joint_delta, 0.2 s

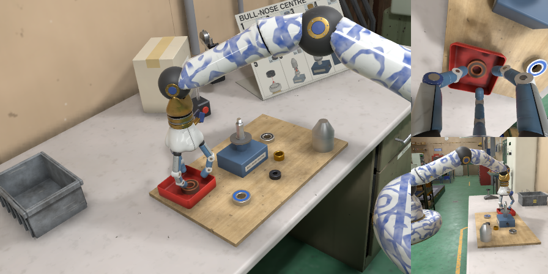R joints 14 60 34 61 -32 66 -130, 668 28 67, 1 0 -100, -85 53 -1, 51, tips 0 -33 147, 29 17 147, -29 17 147. Torso joints 475. Base. Camera 190 803 736, 40 -75 -53, -91 -40 -12

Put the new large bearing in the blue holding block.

R539429517634499457569501t500500500i501501500m499501500 B500500500
